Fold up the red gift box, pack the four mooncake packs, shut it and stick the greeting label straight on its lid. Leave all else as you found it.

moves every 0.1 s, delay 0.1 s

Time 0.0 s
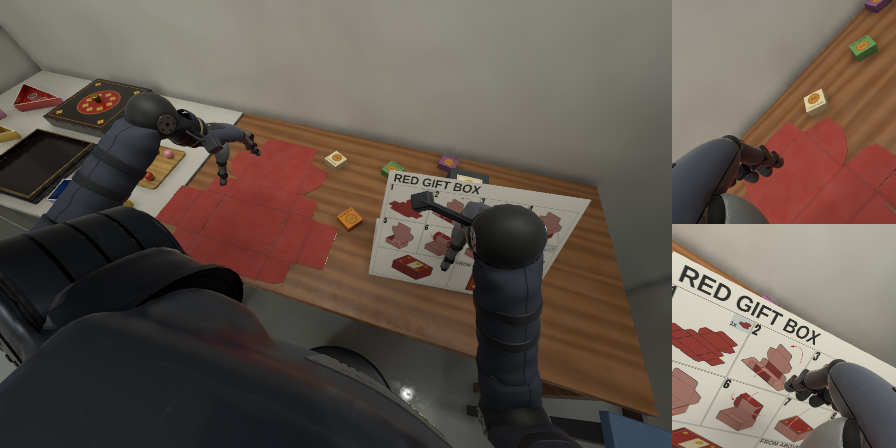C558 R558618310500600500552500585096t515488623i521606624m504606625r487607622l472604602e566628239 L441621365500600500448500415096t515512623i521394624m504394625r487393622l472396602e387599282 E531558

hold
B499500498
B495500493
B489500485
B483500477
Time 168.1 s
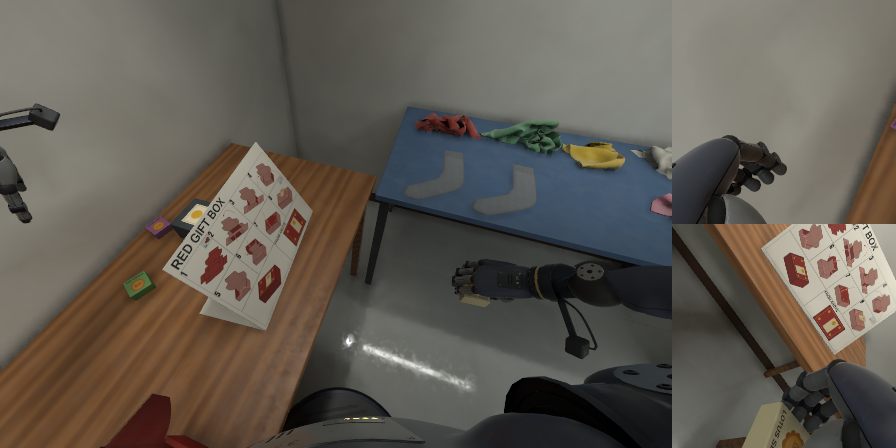C551 R579647313504596529403497523053t515509624i520577625m504577625r487577622l473573609e635544253 L358588331482597482570500429084t515503624i521403625m503403625r487403622l473405607e369581254 E491552

hold
hold
hold
hold
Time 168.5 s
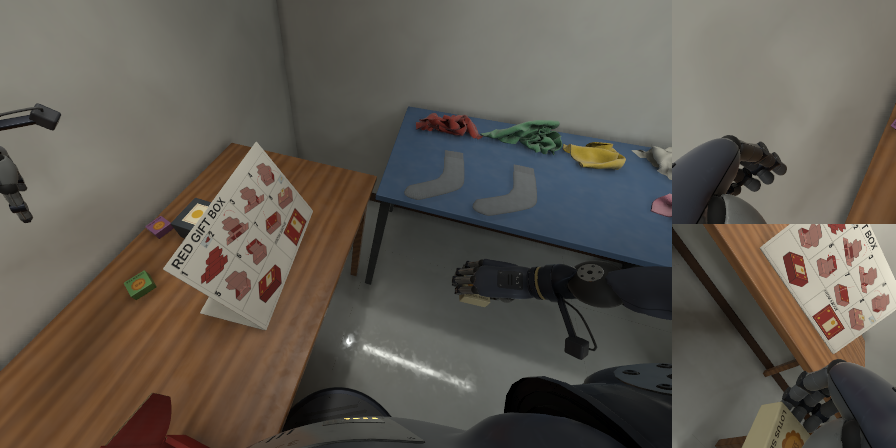C552 R579647312504596529403497523053t515509624i520577625m504577625r487577622l473573609e636544253 L359589331482597481570500429084t515503624i521403625m503403625r487403622l473405607e369581254 E491552

hold
L500504501
L500523501
L502543501
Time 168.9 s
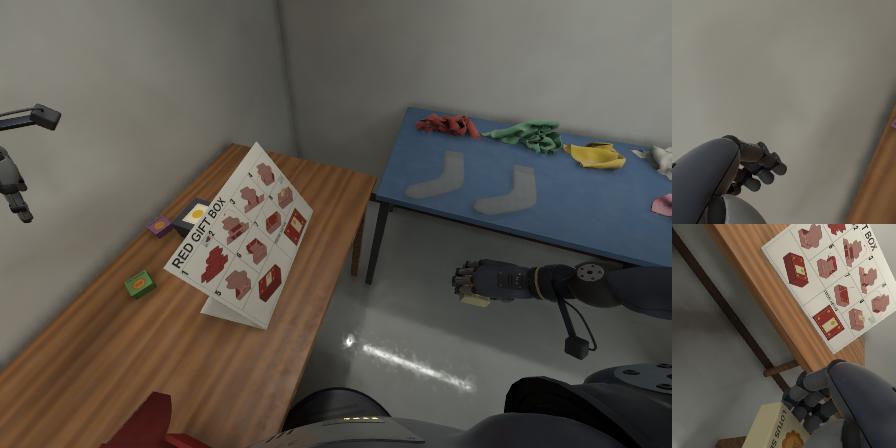C551 R579647312504596529403497523053t515509624i520577625m504577625r487577622l473573609e635544253 L359589331482597482570500429084t515503624i521403625m503403625r487403622l473405607e369581254 E491552

L502552501
L502553501
L502553501500501500500
L503553501
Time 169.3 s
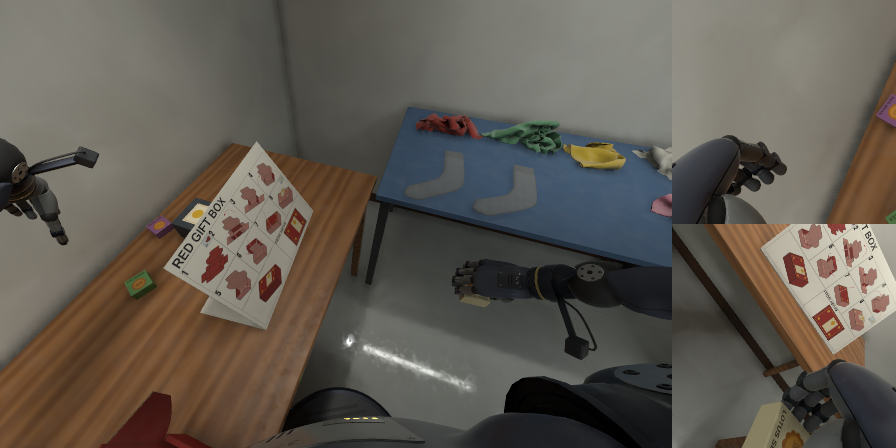C551 R579647312504596529403497523053t515509624i520577625m504577625r487577622l473573609e636544253 L359610332482597481570500429084t515503624i521403625m503403625r487403622l473405607e370589248 E491552

L503553502
L503553501
L503553501e507515494
L502553501501501500500
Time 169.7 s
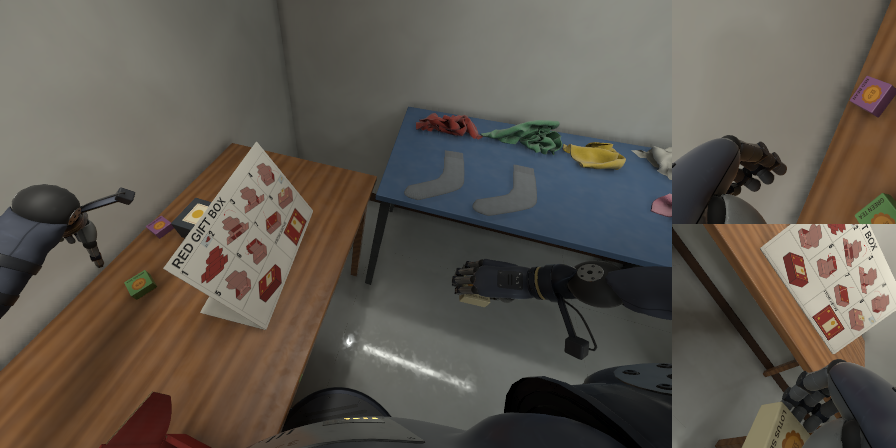C551 R579647312504596529403497523053t515509624i520577625m504577625r487577622l473573609e636544253 L361633332482596481569499428084t515503624i521403625m503403625r487403622l473405607e373596244 E491552

L502553502
L503550501
L502530500
L500510500
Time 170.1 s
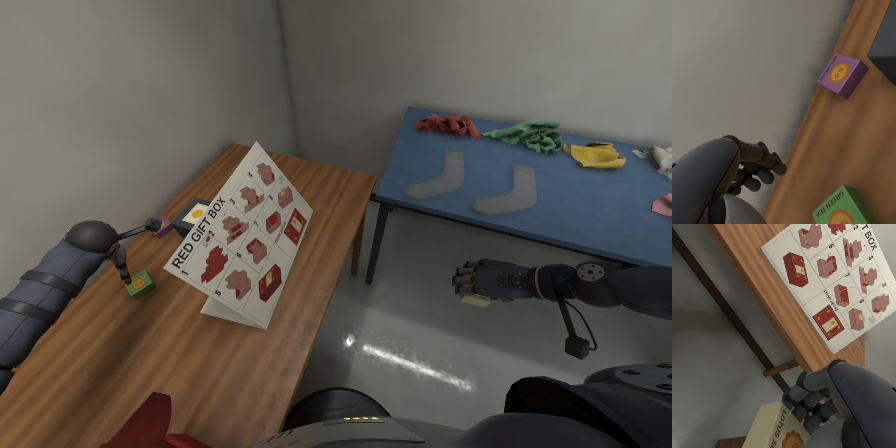C551 R579647312504596529403497523053t515509624i520577625m504577625r487577622l473573609e636544253 L361653333482597482569499427084t515503624i521403625m503403625r487403622l473405607e378603243 E491552

hold
hold
hold
hold
L500509500t500497500i500502500m501501500r500503500l499500500
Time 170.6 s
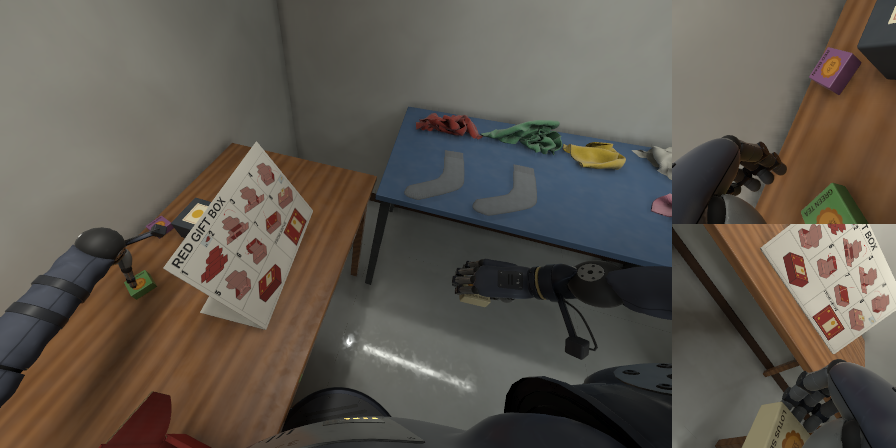C551 R579647312504596529403497523053t515509624i520577625m504577625r487577622l473573609e636544253 L362658333481597482569500427084t515503624i521403625m503403625r487403622l473405607e378604243 E491552

L500518500500499500500t500490501i500506501m501503500
L501523501t500496500i500503500m500501500
L501522501t500491500i500505500m500504500r500502500l500499500
L500520501t500501500i500499500m500501500
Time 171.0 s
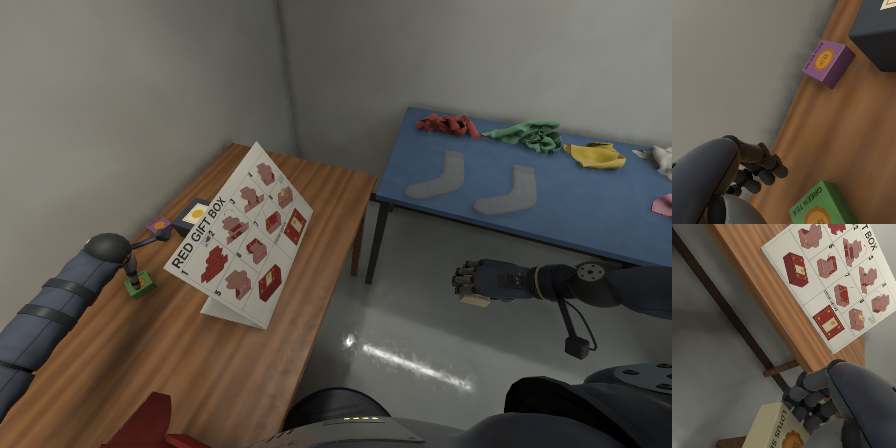C551 R579647312504596529403497523053t515509624i520577625m504577625r487577622l473573609e636544253 L362664333482597482569500428075t515496625i521408626m504405625r487406622l472407608e380607244 E491552

L500519500t500503500i500499500m500502500
L500518500i500499500
L500517499
L500510500
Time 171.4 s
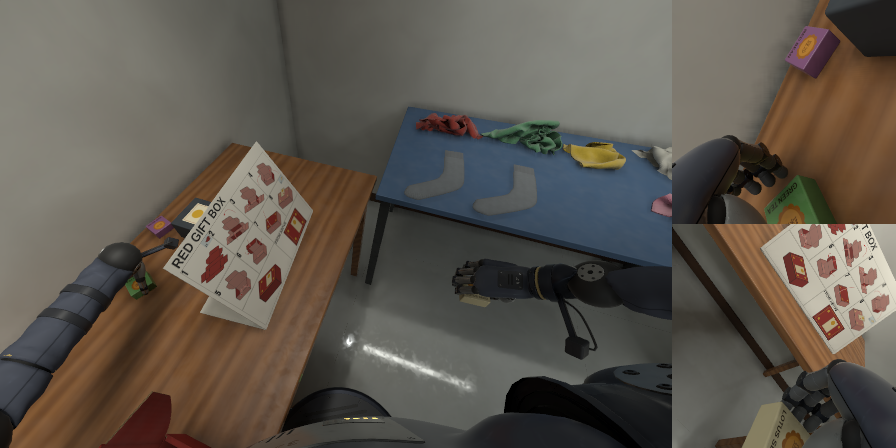C551 R579647312504596529403497523053t515509624i520577625m504577625r487577622l473573609e636544253 L362673333482597482569500428075t515498625i521407626m504407625r487407622l473406607e383610245 E491552

L500503500
hold
Lt500497500i500504500m500504500r500504500l500502501
Lt500496500i500505500m500505500
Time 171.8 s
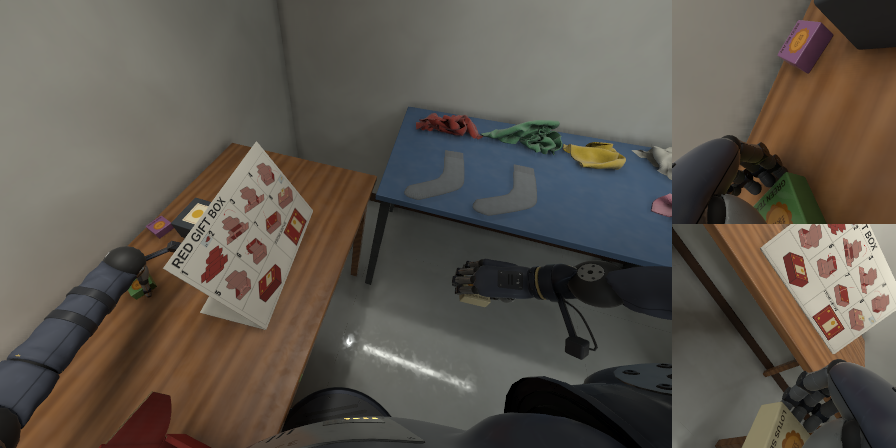C551 R579647312504596529403497523053t515509624i520577625m504577625r487577622l473573609e636544253 L362675333482597482569500428076t515498625i521408625m504407625r487407622l473406607e384610245 E491552

Lm500505500r500504500l500503501
Lt500496500i500505500m500505500r500505500l500504501
Lt500496500i500505500m500505500l500504501
Li500505500m500505500r500505500l500507501
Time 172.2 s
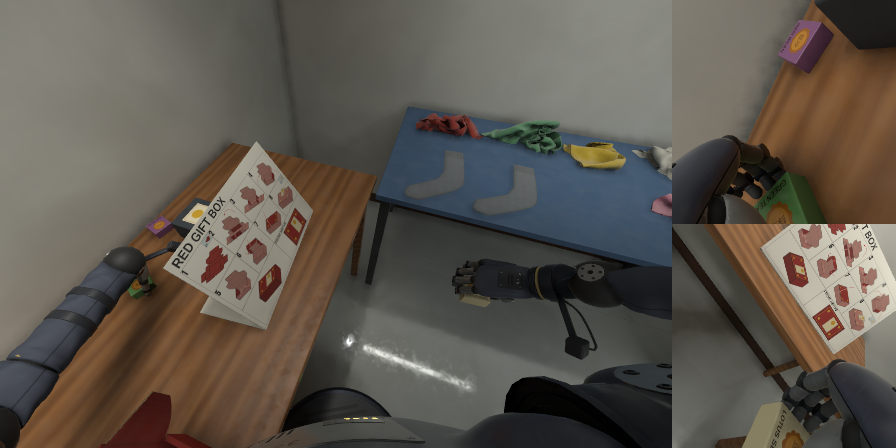C551 R579647312504596529403497523053t515509624i520577625m504577625r487577622l473573609e636544253 L362675333482597482569500428066t515494625i521413625m504413625r487412622l473409609e384610245 E491552

Lt500497500i500505500m500505500r500505500l500506500
Lt500497500i500505500m500505500r500505500l500505500
Lt500497500i500505500m500505500r500505500l500504500
L500500500t500501500i500500499m500505500r500505500l500505500
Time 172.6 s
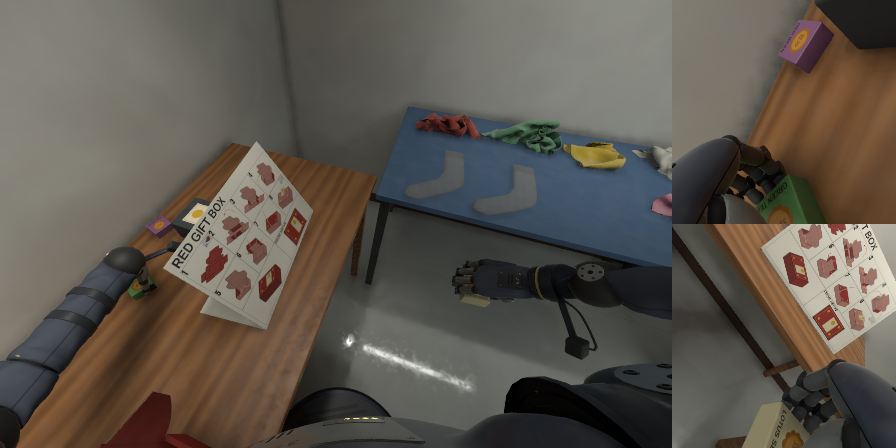C551 R579647312504596529403497523053t515509624i520577625m504577625r487577622l473573609e636544253 L362675333482597482569500428056t515491625i521420626m504420625r487419622l473417609e384610245 E491552

Lt500496500i500502500m500501500r500505500l500505500
Lt500486499i500505500m500501500r500503500
Lt501478497i500509499m500502499
Lt501478497i500509499m500504499
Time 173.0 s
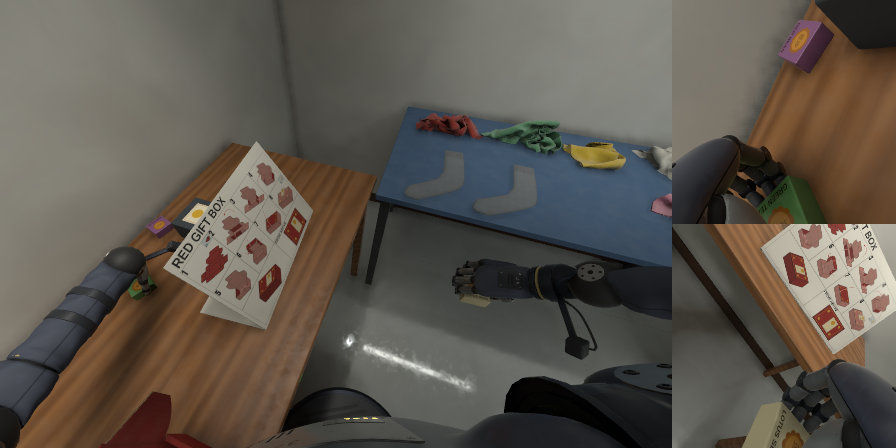C551 R579647312504596529403497523053t515509624i520577625m504577625r487577622l473573609e636544253 L362675333482597482569500428054t515490625i521421625m504421625r487422622l473422609e384610245 E491552

L500497500t500478497i500513498m500507499r501503499l500503500
L500479500
L499459500e486485497
L499450499e484481497
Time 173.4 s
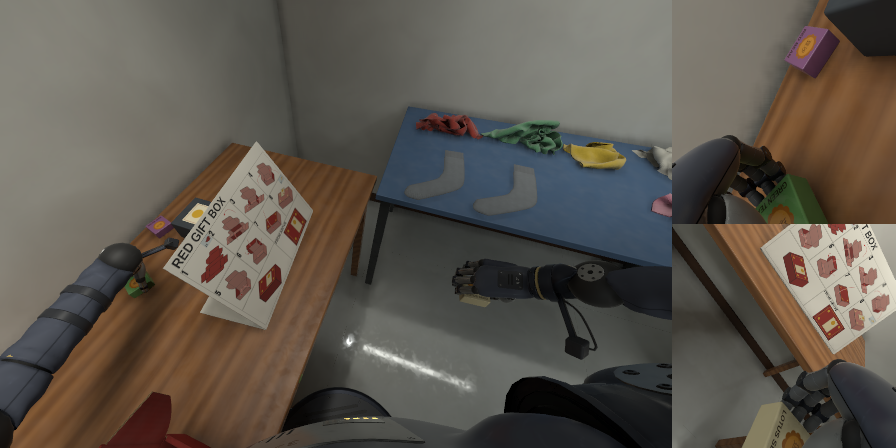C551 R579647312504596529403497523053t515509624i520577625m504577625r487577622l473573609e636544253 L362669333481597482569500428053t516489624i521421625m504421626r488421622l473425609e383609244 E491552

L499450498e486482498
L498450498500499500500e487483499
L497450498e488483501
L497450498e489482502
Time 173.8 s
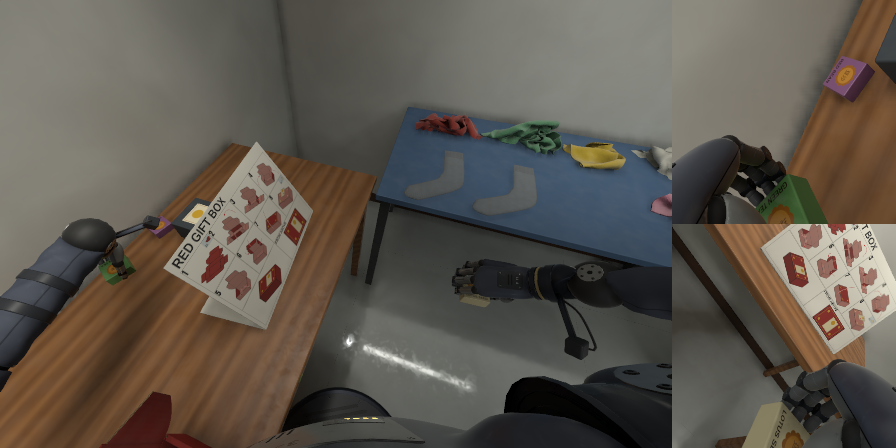C551 R579647312504596529403497523053t515509624i520577625m504577625r487577622l473573609e636544253 L361648333481597482570501429053t516489624i521421625m504421626r488421622l473425609e377602243 E491552

L497450498
L497450498
L497450497
L498450497
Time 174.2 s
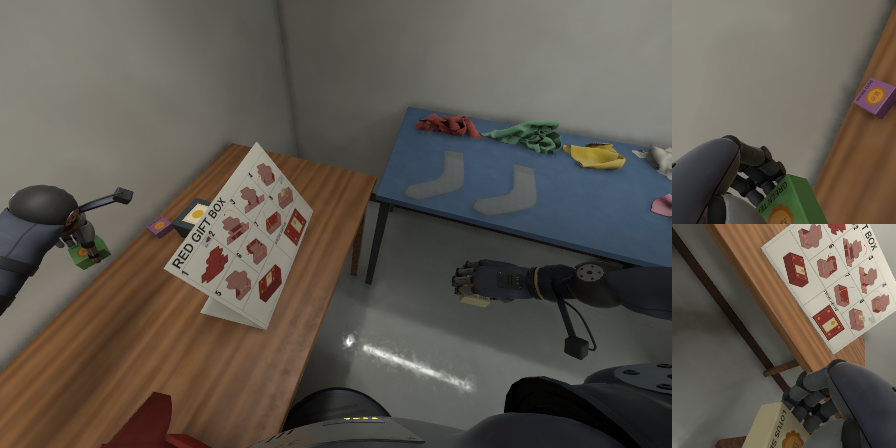C551 R579647312504596529403497523053t515509624i520577625m504577625r487577622l473573609e636544253 L360627332481597482570500429053t516489624i521421625m504421626r488421622l473425609e372595244 E491552

L497450498
L497450498499499500500
L497450498
L497451497
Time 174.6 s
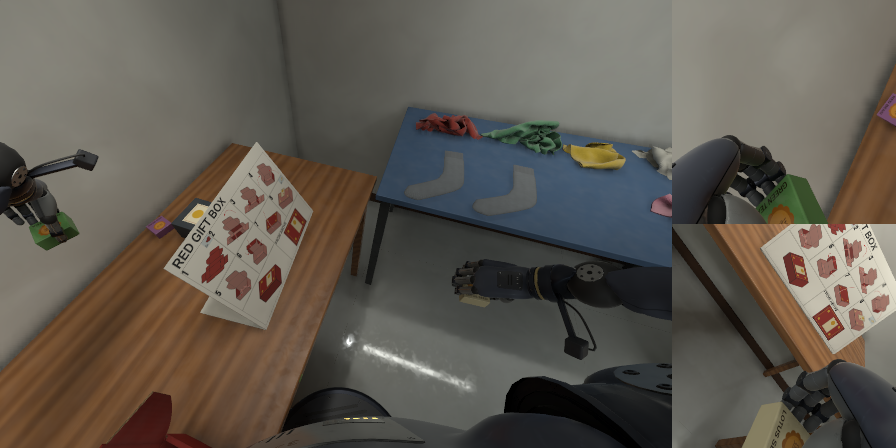C551 R579647312504596529403497523053t515509624i520577625m504577625r487577622l473573609e636544253 L359607331481597482570500429053t516489624i521421625m504421626r488421622l473425609e370588248 E491552

L498454497
L498471498t498479497
L499490500
hold
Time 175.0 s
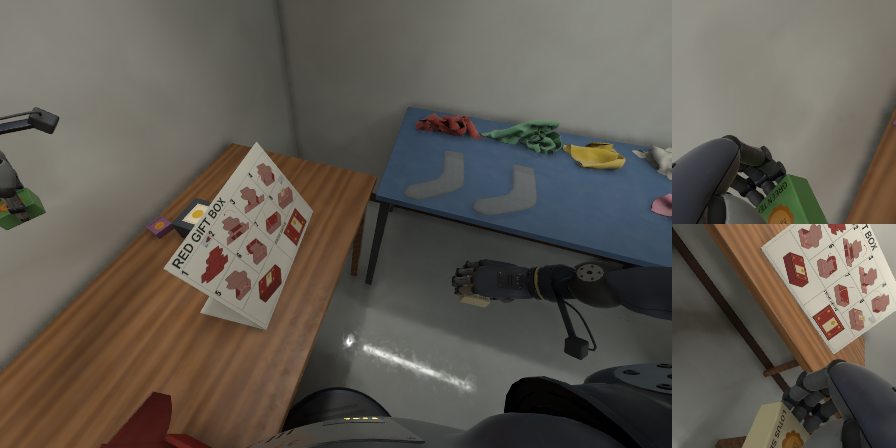C551 R579647312504596529403497523053t515509624i520577625m504577625r487577622l473573609e635544253 L358589330482597482571500429053t515489624i521421625m504421626r488421622l473425609e369582253 E491552

hold
B500500501
B497500505
B493500513
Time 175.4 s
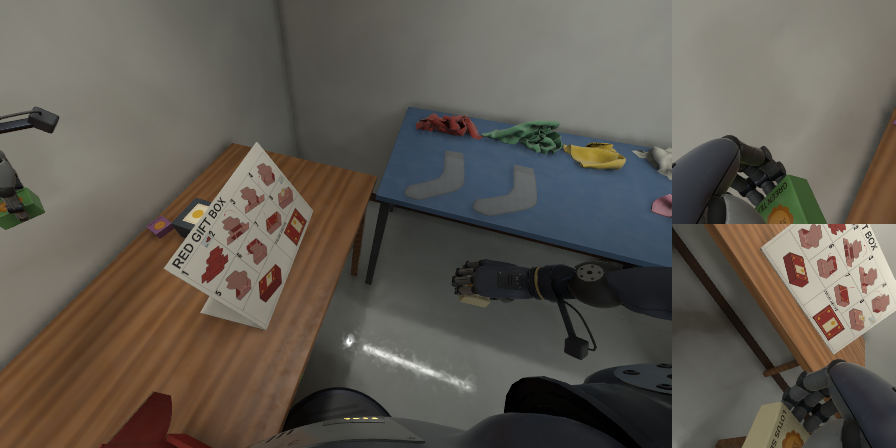C551 R579647312504596529403497523053t515509624i520577625m504577625r487577622l473573609e636544253 L358589330482597481571500429053t515489624i521421625m504421626r488421622l473425609e369582253 E491552

L501499498 B487500526
R499499499 L499499496 B481499539
B476499550
B471498560
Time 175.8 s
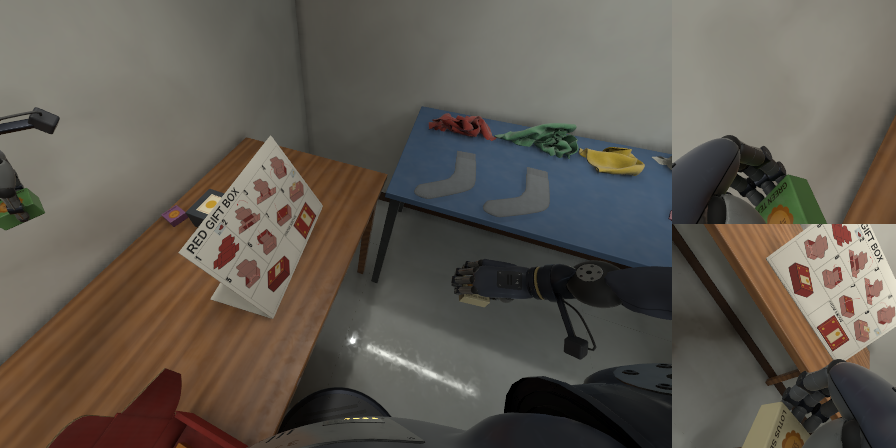C552 R578647312504596529403497523053t515509624i520577625m504577625r487577622l473573609e636544252 L358590329481596481571500429053t515489624i521421625m504421626r488421622l473425609e369582256 E491552

L500499498t501479497m501507498r500503500 B467497569
R500499500 B463496576
L499499498 B460496579
B457495582
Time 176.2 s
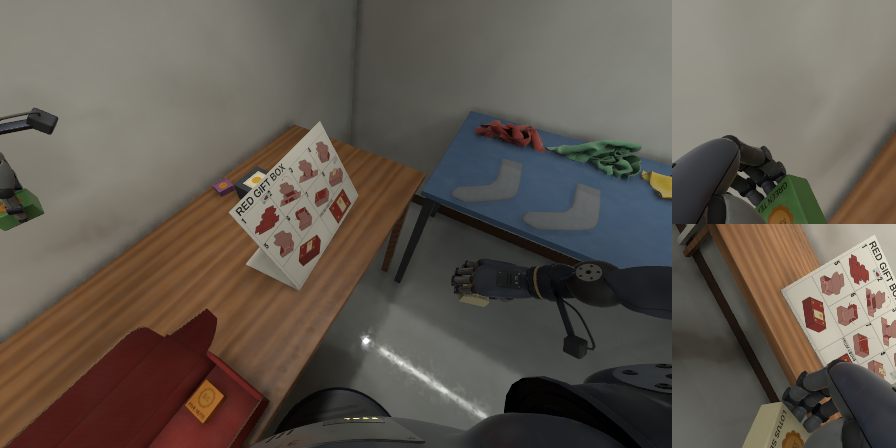C552 R578647313504596529403497523053t515509624i520577625m504577625r487577622l473573609e636544251 L358590329482596481571500429053t515489624i521421625m505421625r488421622l473425609e370582258 E491552

B455495585
R500500499 L501498498 B453495585
B453495584
B454495584
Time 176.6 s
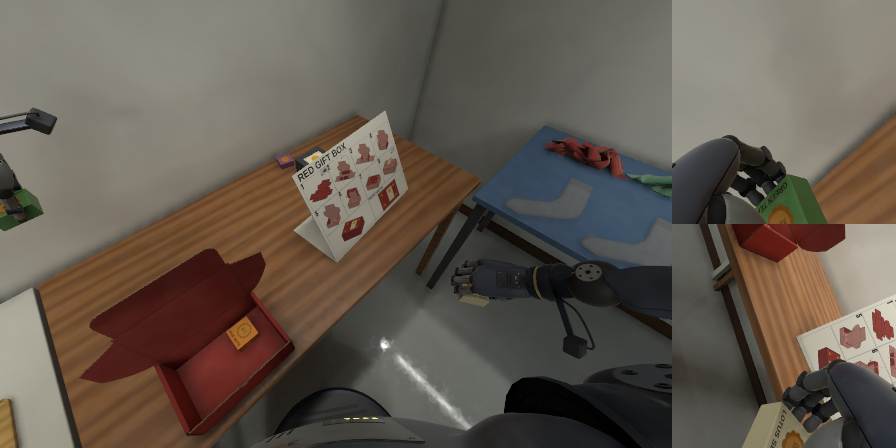C551 R579647313504596529403497523053t515509624i520577625m504577625r487577622l473573609e637544252 L358590329482597481571500429053t515489624i522421625m505421625r488421622l473425609e370582259 E491552

B455495580
B456495575
B459495570
B462496564
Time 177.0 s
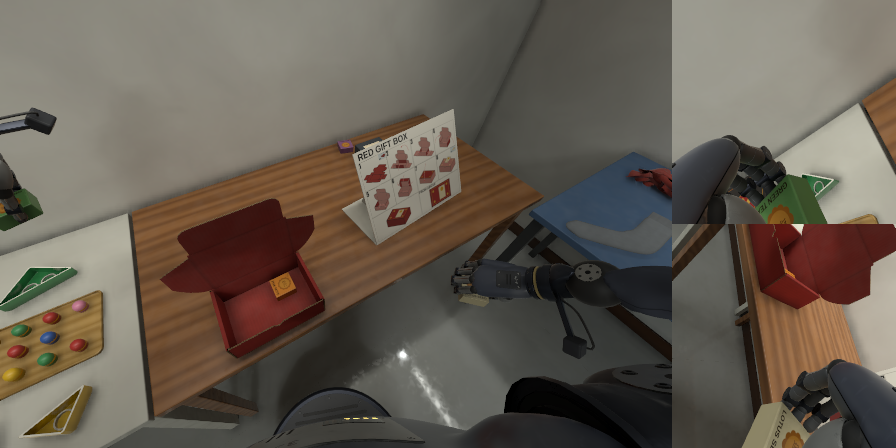C551 R578647313504596529403497523053t515509624i520577625m504577625r487577622l473573609e637544252 L358590329482597482571500429053t515489624i522421625m505421625r488421622l473425609e370582258 E491552

R501500500 B466496556
L502500502 B470497548
R501500501 B475497540
L502500503 B480498531
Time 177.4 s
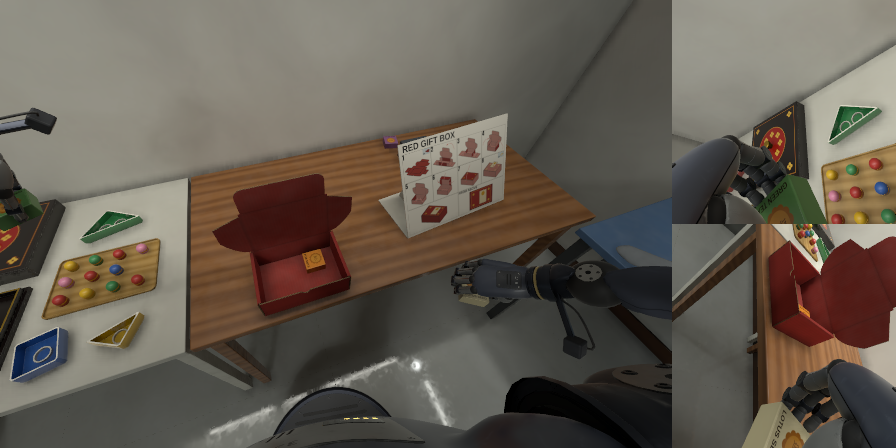C551 R578647313504595529403497523053t515509624i520577625m504577625r487577622l473573609e636544253 L358589329482597482571500429053t515489624i522421625m505421625r488421622l473425609e369582256 E491552

R501500501 B486498523
B491498514
R501500501 L501500503 B496498507
hold
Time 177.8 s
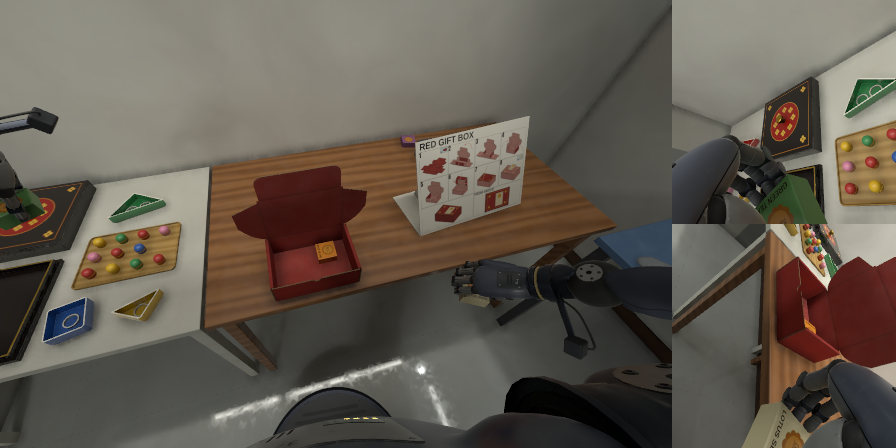C551 R579647313504595529403497523053t515509624i520577625m504577625r487577622l473573609e636544254 L358589330482597482571500429053t515489624i522421625m505421625r488421622l473425609e369582254 E491552

hold
hold
hold
hold
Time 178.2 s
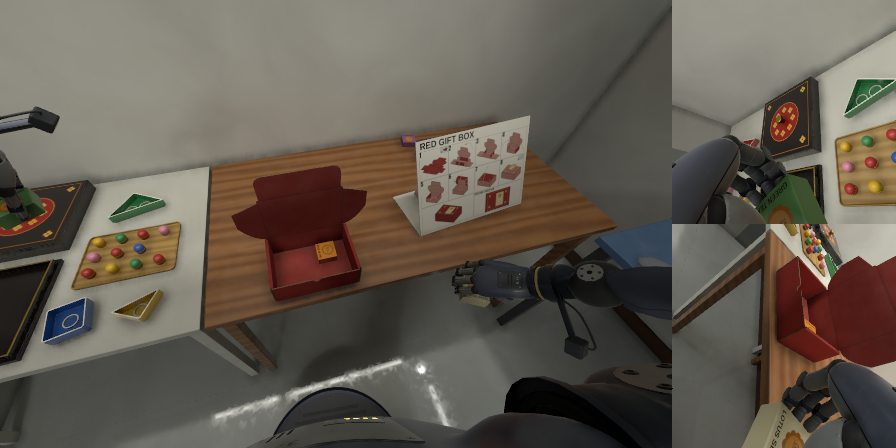C551 R579647312504596529403497523053t515509624i520577625m504577625r487577622l473573609e636544253 L358589330482597481571500429053t515489624i522421625m505421625r488421622l473425609e369582253 E491552

hold
hold
hold
hold
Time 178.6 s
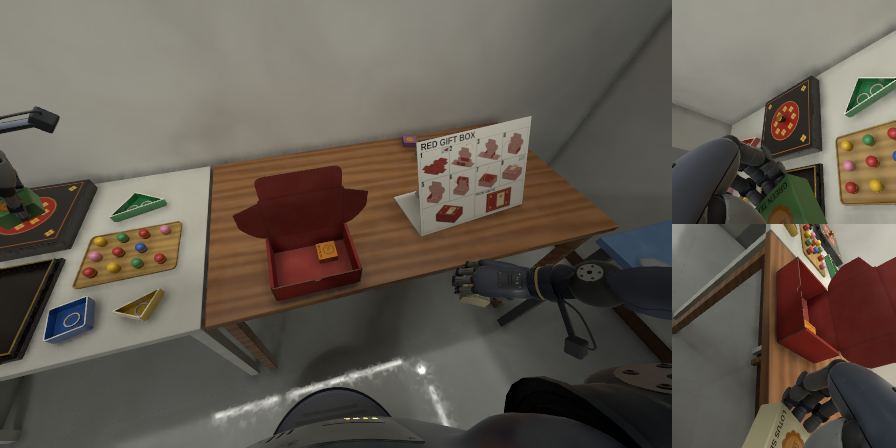C551 R579647313504596529403497523053t515509624i520577625m504577625r487577622l473573609e636544253 L358589330482597481571500429053t515489624i522421625m505421625r488421622l473425609e369582253 E491552

R487499504500498500500 L508505499500505500500 B500500500
R475499509500496500500e499510517 L515511498500510500500
R469500510500494500500 L518515498500512500500
R465499512501494500500 L520516498500514499500
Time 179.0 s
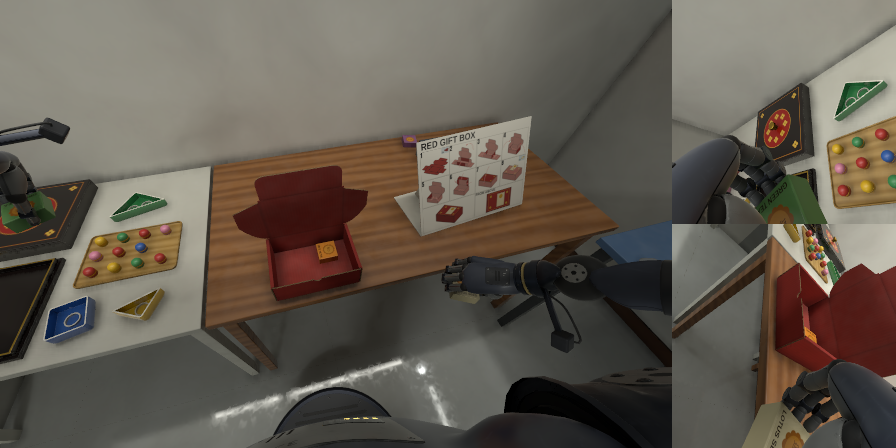C551 R572647315503596529402497519053t515509624i520577625m504577625r487577622l473573609e635546257 L362593330480596483564500423053t515489624i522421625m505421625r488421622l473425609e369583251 E491552

R461499513501494500500 L523518497501515499500
R458499516501494499500 L525519496501517499500
R456498518501493499500 L527521496500518499500
R454498518501492499500 L528521497500519499500
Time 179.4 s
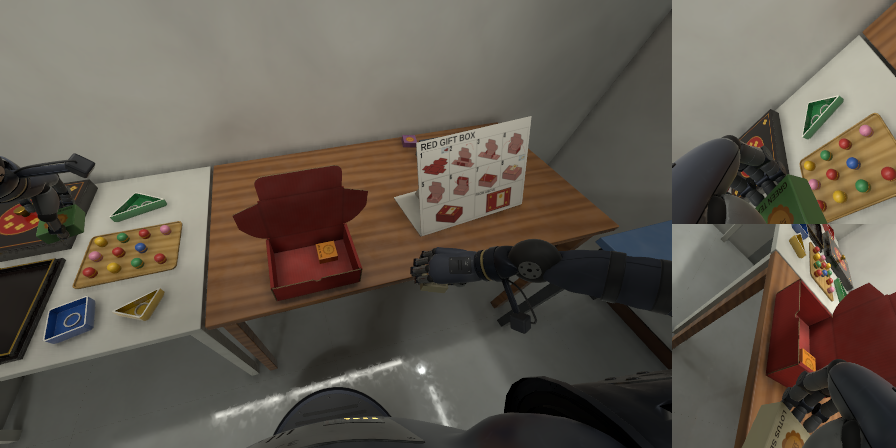C551 R554647321501595530400498509053t515509624i520577625m504577625r487577622l473573609e635564261 L372601329477597489543500410053t515489624i522421625m505421625r488421622l473425609e368586244 E491552

R452499518501492499500 L528522497500519499500
R452499518501492500500 L528522497501519499500
R452499517501492500500 L528523497501519499500
R452499516501492500500 L528522496501519499500
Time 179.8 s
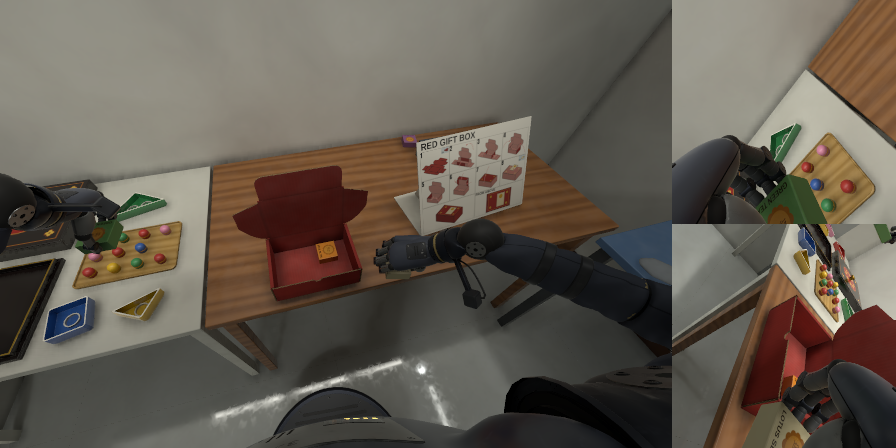C551 R534647329498595531400498497053t514509624i520577625m504577625r487577622l473573609e624591269 L384610328476597497516500401053t515489624i522421625m505421625r488421622l473425609e367588236 E491552

R452499516500492500500 L528522496500519499500
R453501517501492499500 L528522496500519499500t502478497i499513498m500507499
R453504517501492499500 L528522497500519499500
R453506517501492500500 L528522497501519499500
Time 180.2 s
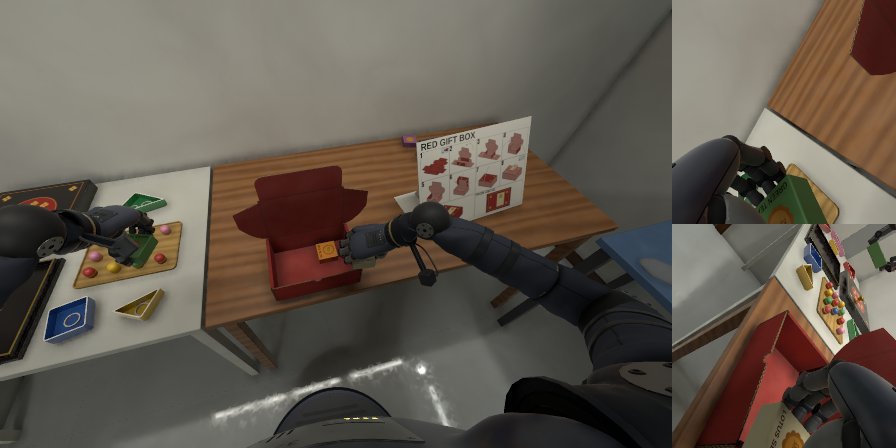C551 R513647337495595532401500485053t515509624i520577625m504577625r487577622l473573609e607606283 L397620326477597504487501401053t516489624i521421625m505421625r488421622l473425609e368589232 E491552

R453508517501492500500 L528522497501519499500
R464515512501494500500 L528522496501519499500
R484525504 L528522496500519499500
R498532499 L528522496500519499500t499478497r500503499
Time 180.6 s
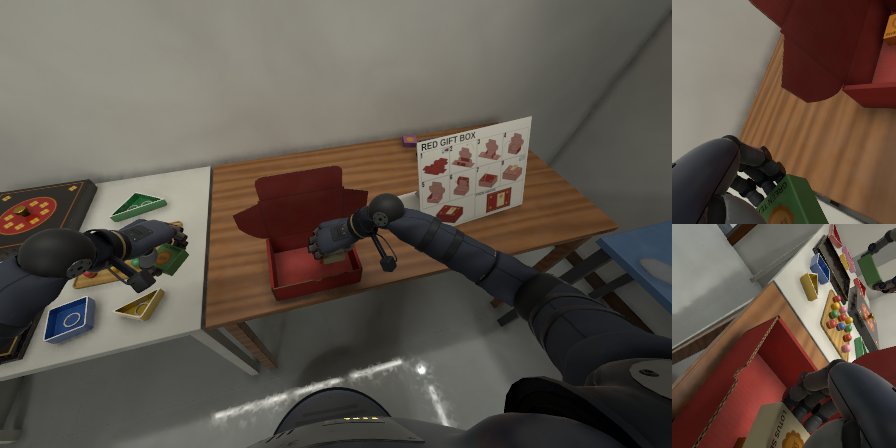C551 R497651342493595531403500476053t514509624i520577625m504577625r487577622l473573609e589612293 L408629325479597510463502407053t517489624i521421625m505421625r488421622l473425609e369592229 E491552

R503534497 L529521497501519499500
R502533498 L529522497501519499500
R501534498 L528522497501519499500
R500528499 L526522497500519499500
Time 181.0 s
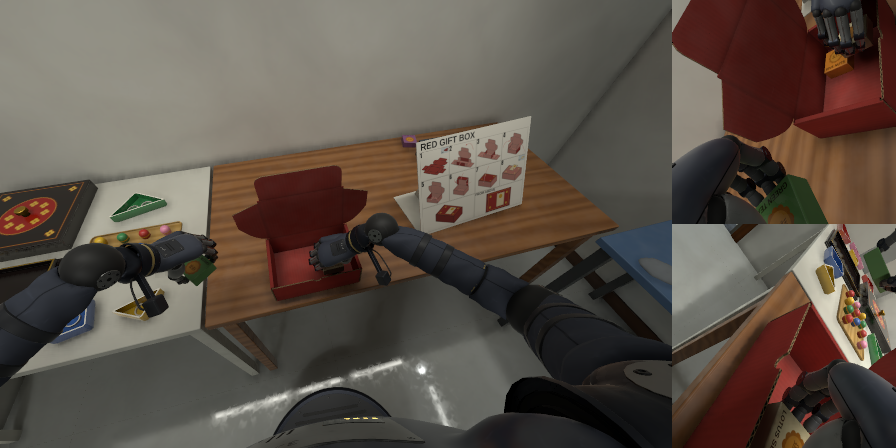C551 R496666342492595532403500476053t514509624i520577625m504577625r487577622l473573609e586616290 L420639324484597516438503422053t516489624i521421625m505421625r487421621l473425609e371596231 E491552

R500519499 L527522497500519499500
R500510500t499511500i500495500m500496499r500498500 L522517497501514500500
Rt499500500i500499500m500499500r500499500 L511507498501507500500
Rt500499500i500502500m500502500r500502500l500502500
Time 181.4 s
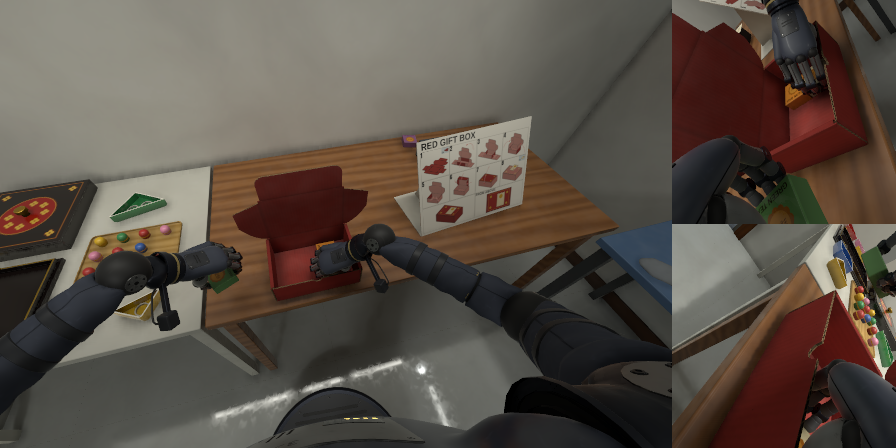C551 R496675342492594532403500476054t514509624i520577625m504577625r487577622l473573609e584619288 L432648323489597521419503441053t516489624i521421625m505421625r487421621l473425609e374601233 E491552

Rt500498500i500503500m500503500r500503500l500503500
Rt500497500i500504500m500504500r500505500l500505500 L500500500
Rt500494500i500509500m500510500r500511500l500512500
R501500500t501495500i500509500l500513500
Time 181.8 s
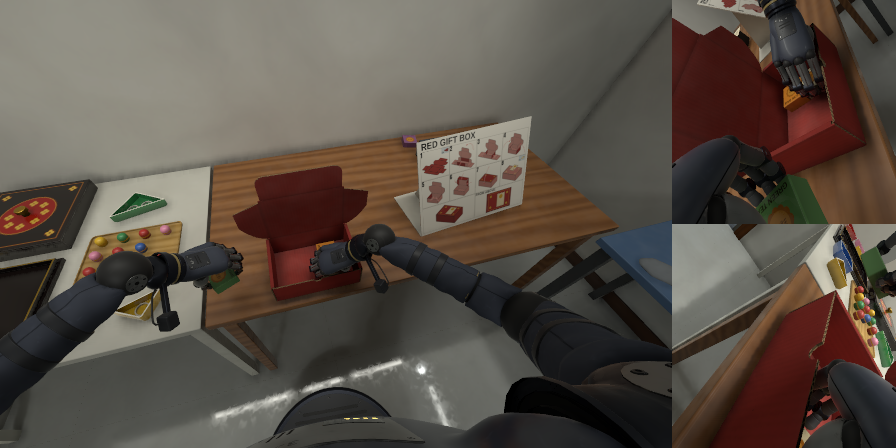C551 R496675342492594532403500476060t514505624i520581625m504581625r487581622l473577609e584619288 L432648323489597521419504442053t516489624i521421625m505421625r487421621l473425609e374601234 E491552

Rt501500500
hold
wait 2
Rt500501500 Lt498478497
L510499506500503500500
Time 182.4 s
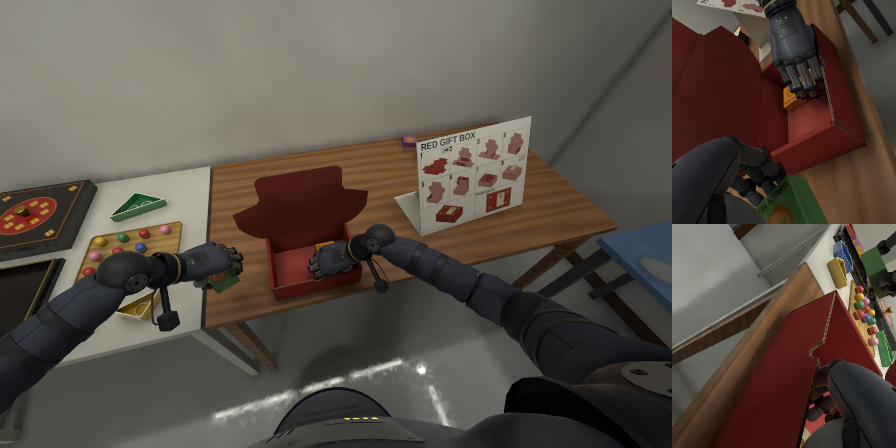C551 R496675342492594532403500476070t515504624i520589625m504589625r487590622l473589609e585619288 L432648323489597521419504442053t516489624i521421625m505421625r487421621l473425609e374601234 E491552

L528497517500508501500
R500489501 L542496526500511502500
R500469501 L546497529501512502500
R500453502e510486513 L545499528501513501500
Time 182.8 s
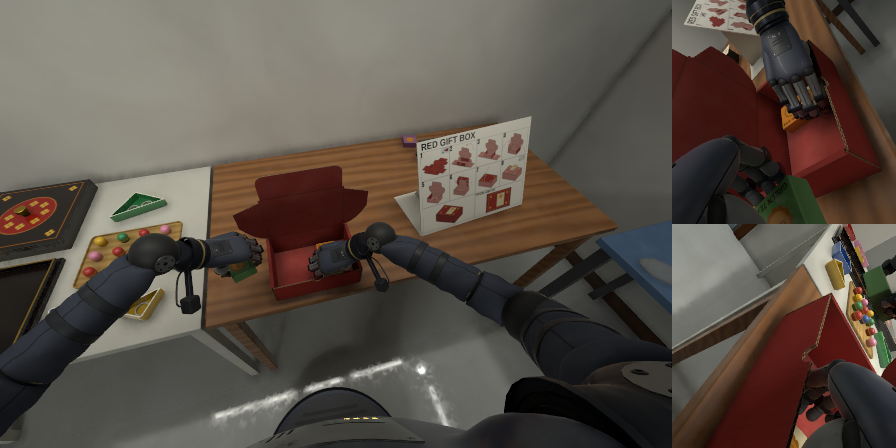C551 R496671342492594532403500476069t515505624i520589625m504589625r487590622l473589609e585618288 L445647331490597522412502452053t514489624i521422625m505421625r487421621l473425609e381607244 E491552

R500448502 L544503527501513501500
R510459498499501500500t500493500i501508500m500508500r500507500l500506498 L544506527501512502500
R529479491499504500500 L545508527501512501500
R543494485499507501500l500506498 L535514522501509501500t501478497m500507498r501503500
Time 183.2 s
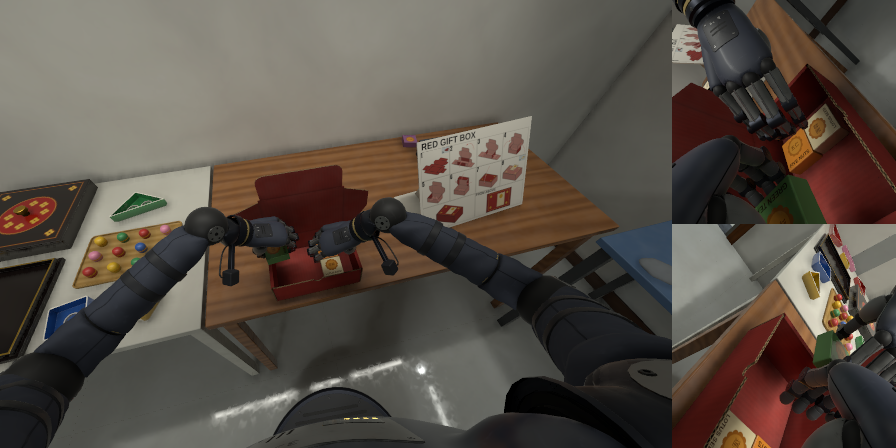C551 R500652342492595532403500477077t515501625i521593626m504593626r487593622l473592608e590612292 L464649343493597524405500469053t514489624i521422625m505421625r487421621l473425609e395612263 E491552

R548498483499508501500i500501500l500504499 L517523514
R547497482499508500500 L502530508500501500500
R545497482499508500500 L496533506
R545497483499508500500 L495534505
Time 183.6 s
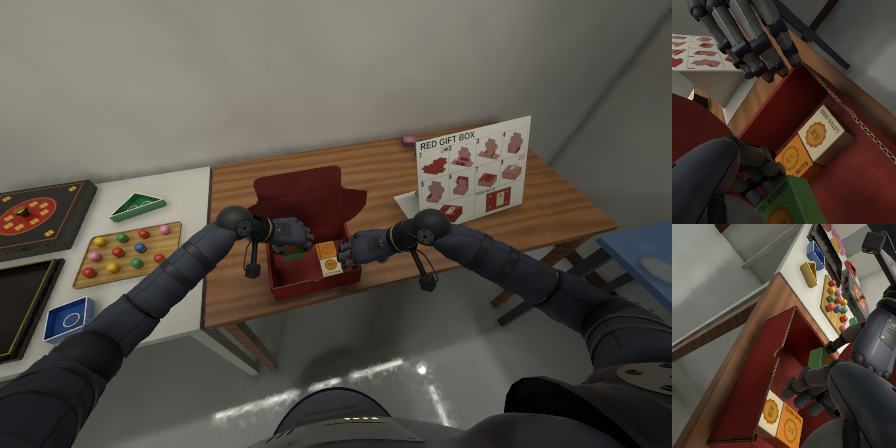C551 R517651335495595532401499487084t515497624i521596625m504597625r487596622l473596607e607607281 L470658349493597525403499475053t515489624i521422625m504421625r488421622l473425609e403614270 E491552

R547498484499508500500e540464471 L498534504
R548498484499508501500 L500528502501500500500
R547497483500508501500 L501519500
R546497483500507500500 L500511499t500489499i500506499m500503499r500501500
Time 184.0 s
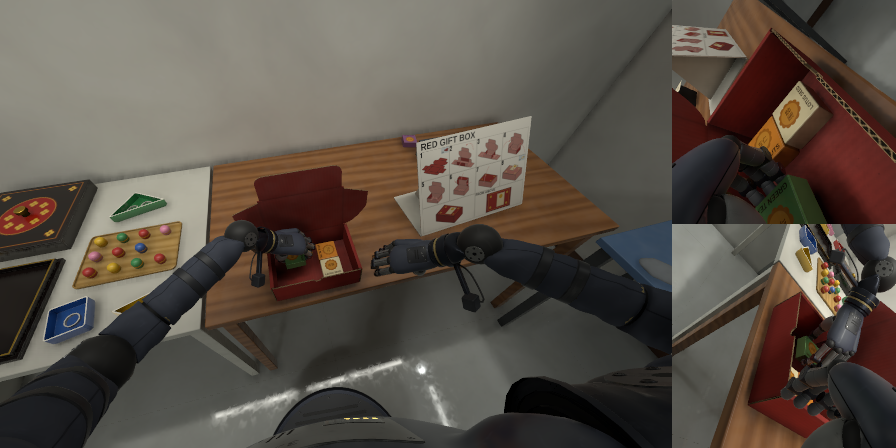C551 R540650327498595531400497501084t515497624i521596625m504597625r487596622l473595607e624592268 L469673351494597525403500476053t515489624i521422625m504421625r488421622l473425609e407617269 E491552

R546497483499507500500 Lt499500500i500501500m500501500r500501500
R546497484499508500500 Lt500502500i500498500m500499500r500498500l500498500
R545497484499507500500 Lt500502500i500497500m500497500r500497500l500497500
R541498485499506501500 Lt500503500i500496500m500496500r500495500l500495500
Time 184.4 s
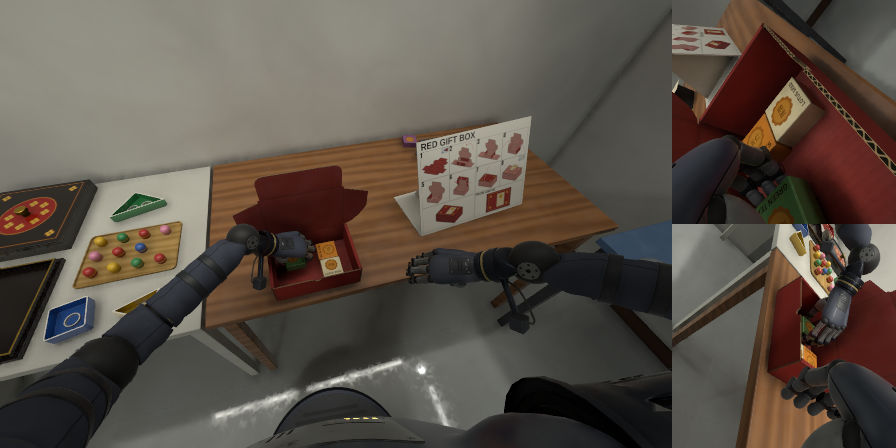C551 R560648320501595530401497512084t515497624i521596625m504597625r487596622l473595607e635566260 L470675351494597525403500475056t515492624i521420625m504420625r488420622l473424609e409618269 E491552

R536498488499506500500e500460494 L499500500t500506500i500492500m500492500r500491500l500489500
R533498490500506500500 Lt500504500m500493500l500489500
R526497492500505500500 Lt500502500i500495500l500493500
R515500494 Lt500499500
